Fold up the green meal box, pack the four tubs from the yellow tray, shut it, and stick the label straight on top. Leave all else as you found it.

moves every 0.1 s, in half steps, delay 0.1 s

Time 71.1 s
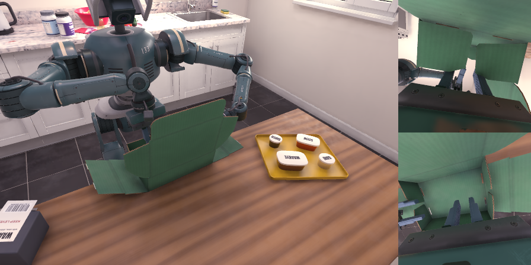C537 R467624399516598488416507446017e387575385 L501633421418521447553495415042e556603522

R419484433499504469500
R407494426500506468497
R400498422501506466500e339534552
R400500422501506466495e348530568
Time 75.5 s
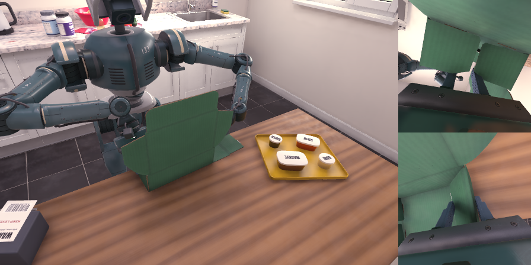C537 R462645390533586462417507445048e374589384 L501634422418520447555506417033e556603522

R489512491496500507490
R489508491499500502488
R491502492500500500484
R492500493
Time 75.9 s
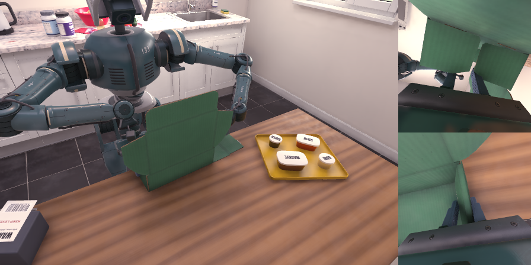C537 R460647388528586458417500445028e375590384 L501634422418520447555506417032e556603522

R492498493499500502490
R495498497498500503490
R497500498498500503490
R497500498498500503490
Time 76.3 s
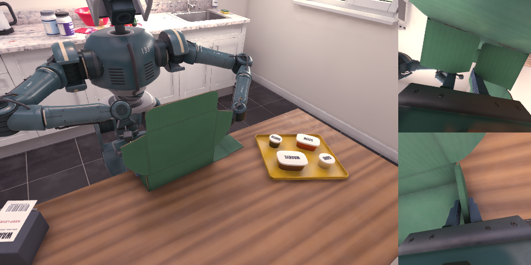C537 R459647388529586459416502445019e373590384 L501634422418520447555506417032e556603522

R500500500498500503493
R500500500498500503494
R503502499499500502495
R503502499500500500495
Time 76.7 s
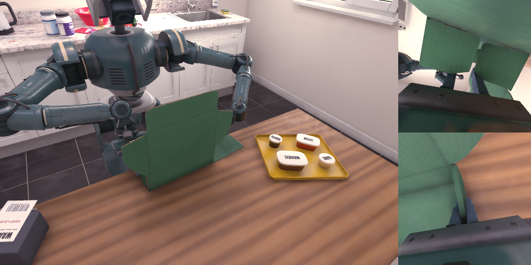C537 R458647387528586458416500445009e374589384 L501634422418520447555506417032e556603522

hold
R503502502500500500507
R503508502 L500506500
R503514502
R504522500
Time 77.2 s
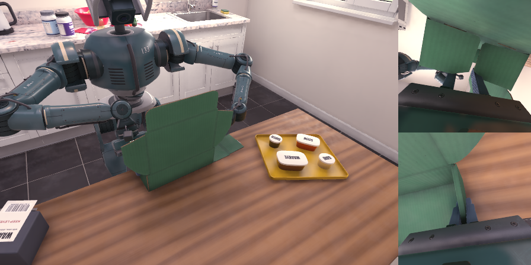C537 R458647387527586458416499446009e374589384 L501634422418520447555506417032e556603522

R504528500
R504534500501498498507
R502530501502500501507
R502532501
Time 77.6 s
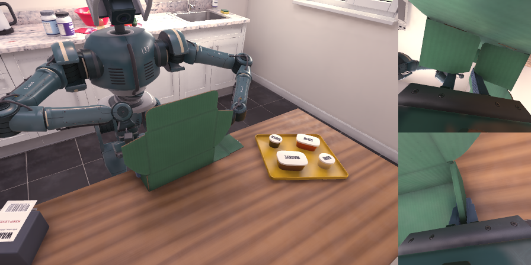C537 R458649387527586457416500445010e374591384 L501634422418520447555506417032e556603522

R503536499
R503534499
R503532499498500496500
R504532498
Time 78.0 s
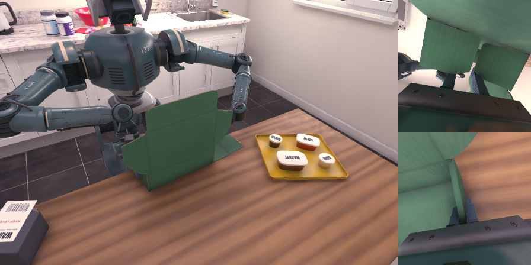C537 R458650388526588459416499446010e375591384 L501634422418521447556506417033e556603522

hold
R504532498498498496490 L502504497
R504528498 L504496498
R501522498 L509488501
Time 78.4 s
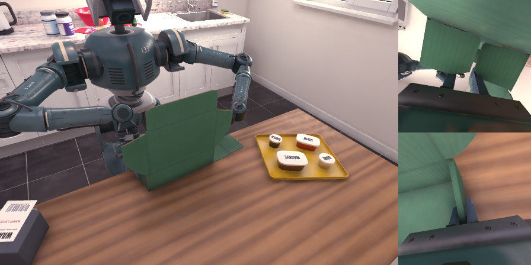C537 R458650388526588459416500446009e374591384 L500634422418520447555506417032e556603522

R501518498 L523474512501498498500
R501514498497500498500 L542468527504496498491
L566476546508488491500
L582492562513478482482
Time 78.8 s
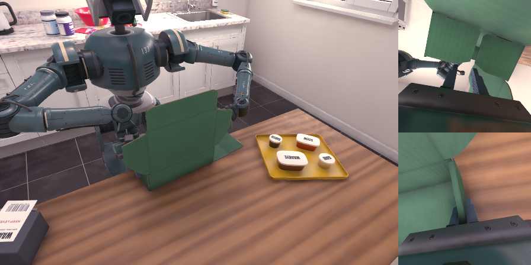C537 R458650388527588460417500445009e374591384 L505630425419522446557507418028e556600527

L587504577520466470500
L582512581524460463485
L573516573518468457500
L560518563510486452500
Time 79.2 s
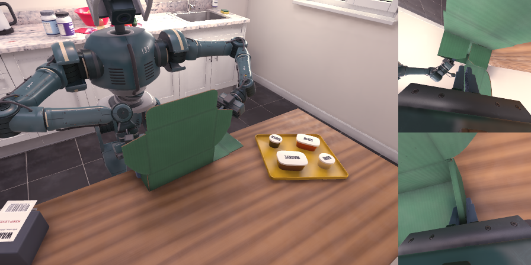C537 R458650388527587459417500445009e374591384 L522630440438543434574504433001e551590549

L541518548497512450500
L529520538487534448500
L518520532482548448500
L518520529480554447500
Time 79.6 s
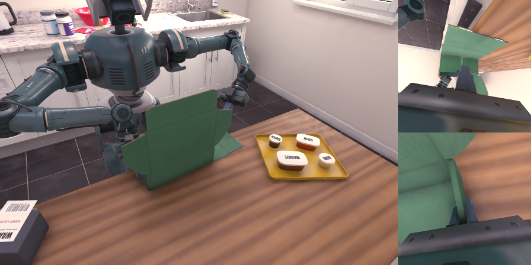C537 R458650388527587459417500445009e374591384 L531633452455561435569477431000e546587560

L516518528480554447500
L517518526480554447500
L516518528480554447500
L517518526479554448500
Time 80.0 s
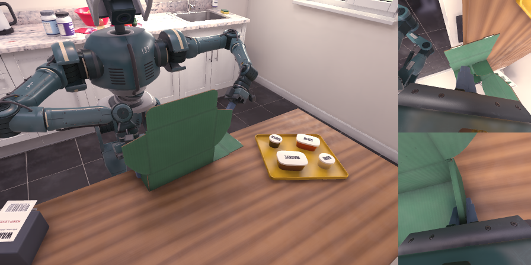C537 R458650388527588460417500445009e374591384 L535637458458570443524448418000e545586562

L517518526480552451500
L515516523481548454500e491502515
L513514517485536463500e492504514
L510508511490524473500
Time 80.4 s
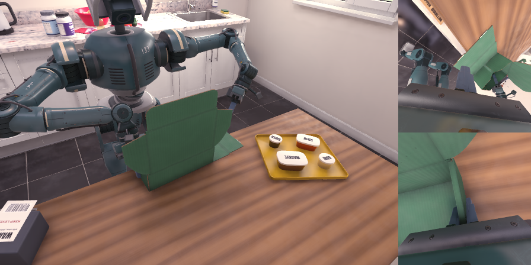C537 R458650388527588460417500445009e374591384 L538640464464577448474438426000e543586564

L504504505496512486500
hold
hold
hold
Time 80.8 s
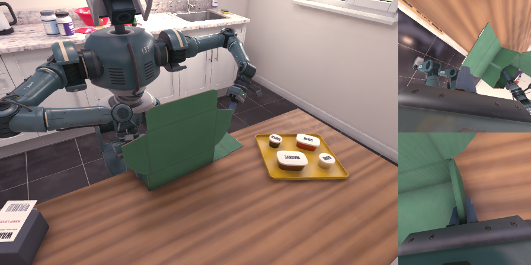C537 R458650388527588460417500445009e374591384 L539641465468579448458439433000e542586566

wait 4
L501512498
L501528498
L499548497
L496560495
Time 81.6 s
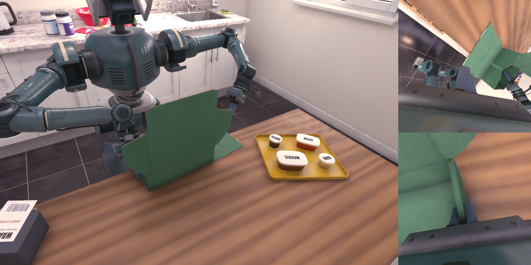C537 R458650388527588460417500445009e374591384 L539643465468579448458439433000e542586565

L490564489
L484558484500498500500
L479546481
L479532481
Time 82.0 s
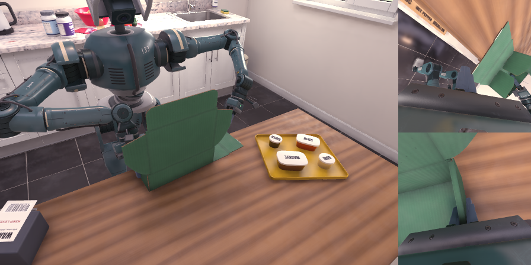C537 R458650388526588460417500445009e374591384 L537656463468579448459439433000e545587561

L480510483
L483486485
L487462487500502500500
L485444482499506497500
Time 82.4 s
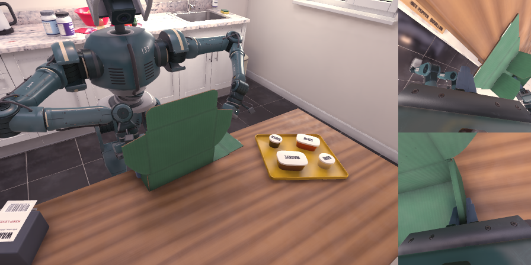C537 R458650388526588460417500445009e374591384 L533658460468579448459439432000e547588558

L484428472495514492500
L487420460492522486500
L492420442488524481500
L494422427482522475510
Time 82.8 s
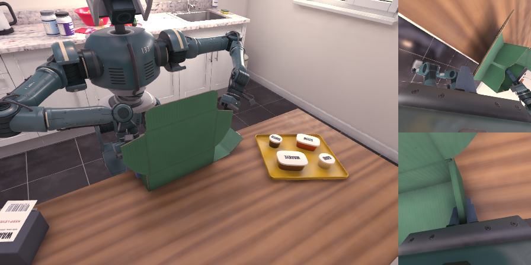C537 R458650388525588459416499446009e374591384 L531645456468579448450439438000e548588557

L495426418478512475500
L493432414476504474524
L487444416475496479500
L479456422478492482521e521496445
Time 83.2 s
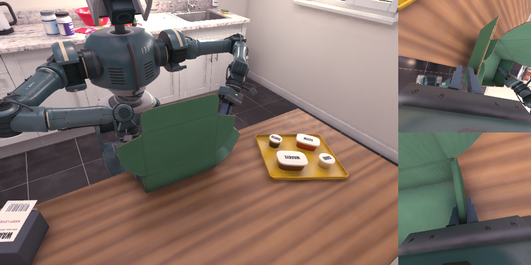C537 R457650387522588458413498450010e375591384 L530629441476577441434442452018e552588547

R503514499 L472466442486492489500e517494452
L468476456491494495512e513494454
L473488470497496498500
L481494482
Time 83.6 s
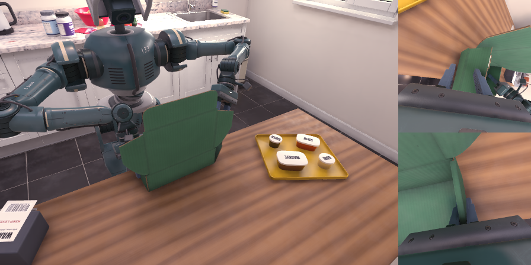C537 R458650388526588460416500446009e374591384 L525622428485571432431443455045e555588537

L491498492
hold
hold
hold
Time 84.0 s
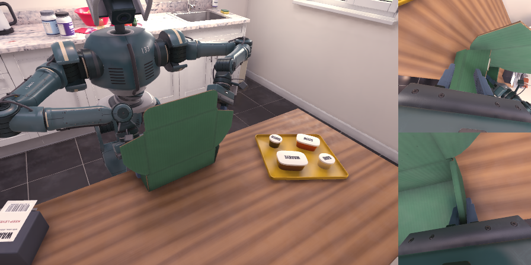C537 R458650388526588460416500446009e374591384 L522621426486571431431443455045e556587533

L489508491501504498510
L479514485502508497524
L472520481503506495500
L472524481504502493518
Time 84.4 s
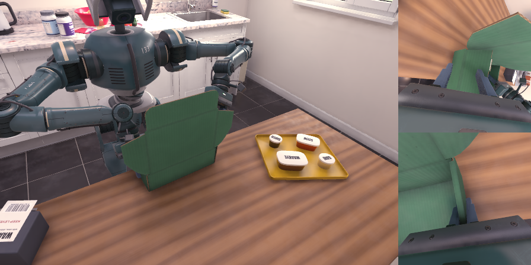C537 R458650388526588459416500445009e374591384 L519623424485572432429444457059e557588531

L472530481
L472532481501500498492
L472532484
L474530485502500501487
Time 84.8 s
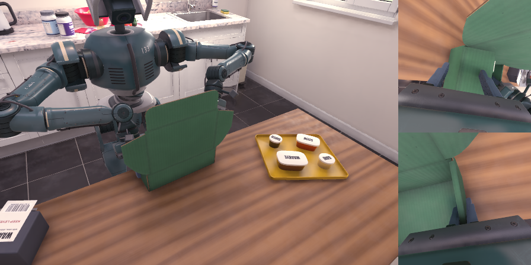C537 R458650388526588460416500445009e374591384 L513628421486573433428446457066e557589523

L478526487505500496500
L483524490510500487500
L486522492515502474500
L492528493520502466494e494484427
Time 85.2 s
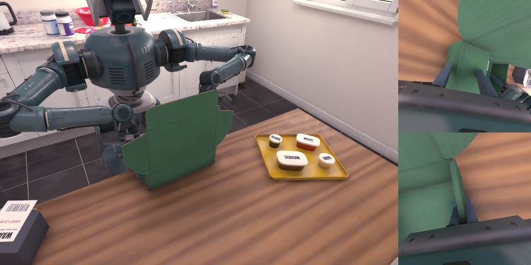C537 R458650388526588460416500445009e374591384 L509632418491576436425452454058e557591516

L498534496521500464500
L497542498522500467500
L501546498521500468500
L504546500520502470495
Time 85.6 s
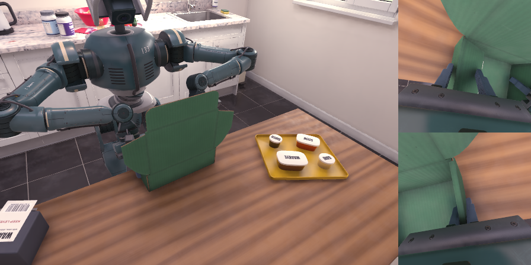C537 R458650388526588460416500446009e374591384 L508638418511584447416479449052e555589501

L508538502517502475500
L510530503513500482491
L513520505507500488500
L511516504504500493490
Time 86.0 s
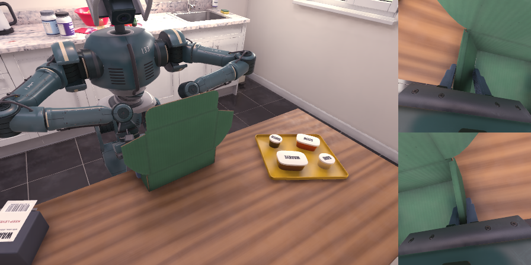C537 R458650388526588460416500446009e374591384 L509645418524586456414498448039e552589491

L512508507504500498488
L510502503503500499490
L510500503500500500490
L510498503501500498490
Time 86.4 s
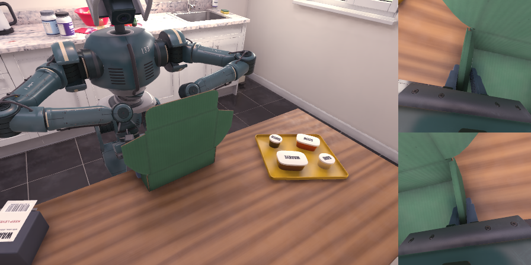C537 R458650388526588460416500445009e374591384 L511646419525587457414499448025e553589492

L508500502502500497490
L506500501502500497490
L504502500502500497491
L503502499502500497492
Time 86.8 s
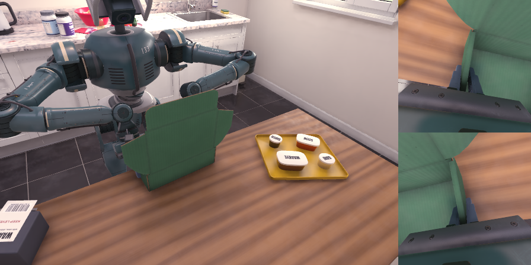C537 R458650388526588459416500445009e374591384 L512645420525587457415499448015e553589493

L501502498502502497493
L499502497501502498495
L498502496501502498495
L498502496500502500495
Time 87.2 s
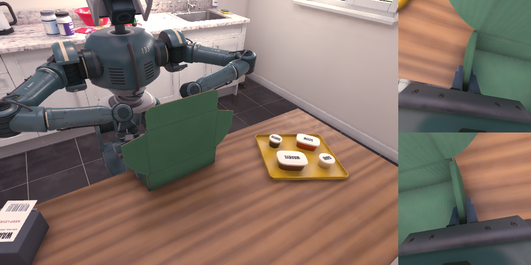C537 R458650388526588460416500446009e374591384 L512645420526587458415500447009e553589493

L498504496500504500507
L498508496
L498516496
L497522498499502502507
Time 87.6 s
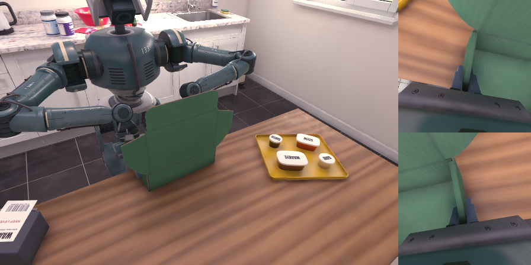C537 R458650388526588460416500446009e374591384 L512645420527586458415501448010e553589493

L497526498501502503507
L497528498
L497528498
L497532498
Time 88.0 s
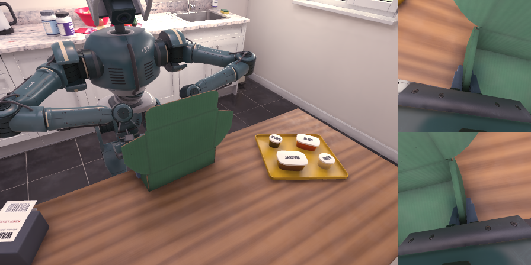C537 R458650388526588460416500446009e374591384 L512648420527587458415500447010e553590493

L498534496
L498534496
L498532496498504499500
hold
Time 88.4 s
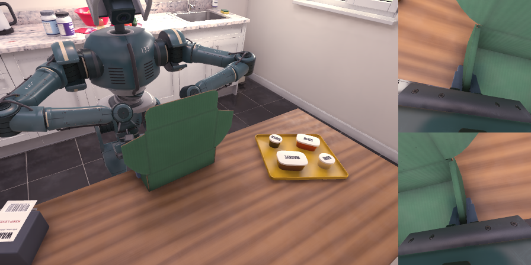C537 R458650388526588460416500446009e374591384 L512648420526587459415500447010e553591492

hold
R499504497497498498507 L498512496
R500494496 L500496493
R506492485497500498500 L506492482
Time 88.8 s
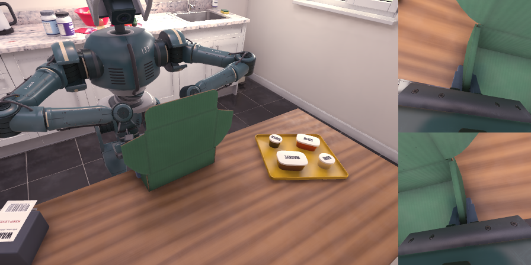C537 R458650388526588459416500446009e374591384 L512648421526587459415501447010e553591492

R516494472 L514492469
R529496455499500497500 L527498451498504499500
R538498439 L538500432
R542502432500500500500 L542502425500504500500
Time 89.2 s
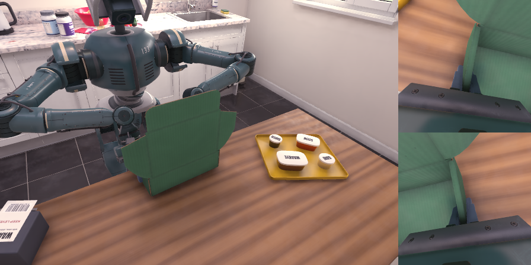C537 R462649380527587458415500447009e375590384 L516648413526587457414500449010e552590491

R541504438500500500500 L539504430500504500500
R529504455 L528506449
R519506472499500497523 L517506468498502499522
R510504487 L507506483
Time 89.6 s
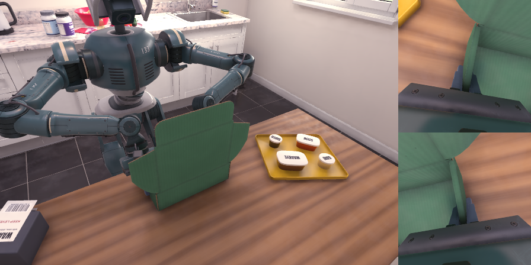C537 R468649369525587458415500448009e381590383 L524648401525587458414501450010e550590486

hold
hold
R501504498
hold
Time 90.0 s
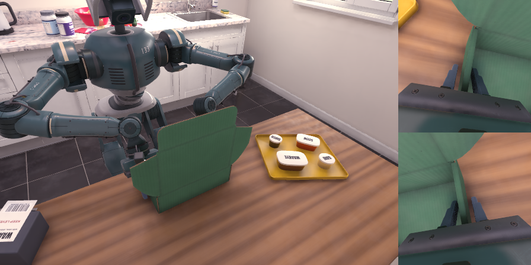C537 R469649368526587458415500447032e381591383 L524648399525587457413500451032e550590485

R501500498 L502502501
R500484500 L502486501
R500460500 L502462501
R497424501e496456500 L502426504e502486501
R491400499500502500504 L507402509501496503500
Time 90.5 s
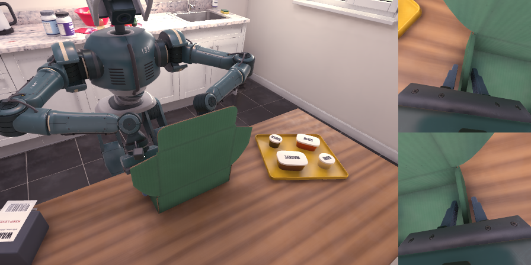C537 R469644368527587458415500447032e381589383 L524643399525587457413501450032e550589486

R470396499504506498500 L523404523505482508500e507440520
R443410499509514496508 L543420542508468514500e509438531
R410430495513522494500 L567446567515450523500e515462549
R387446494517526491508 L584470587519440530503
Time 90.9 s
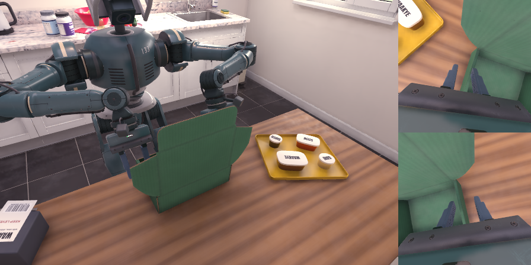C537 R461624368526588459412504453044e375579384 L530624405525590464422497438032e551580490

R374456493519528491500 L590482588519436530500
R371456494521530489508 L584484578519438527513
R371458494519530491500 L573488550516448524500
R372458492519530491507 L563494523512460519519
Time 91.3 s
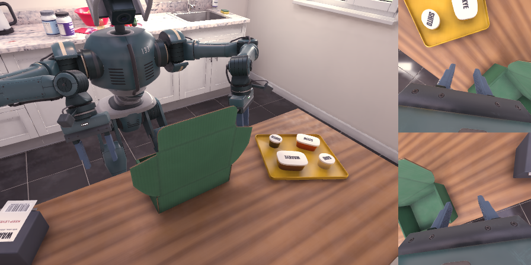C537 R436614367525591466405516473060e352578390 L548620423515598486458494410046e555578502

R379460493519528491500 L554498499509470512500
R387464494518528492500 L548500486508476510523
R412472495515522495500 L544500480507480509500
R442480496509514496500 L545500478507480509521
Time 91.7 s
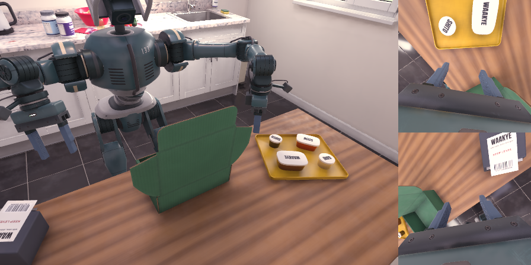C537 R412606365524593473403524495067e333580401 L559620422507600495478496402076e554578500

R472492497505506499500 L546498481507482509500
R491498499502502501503 L541498482505482508511
L531500486503486506500
L519500491502490504500
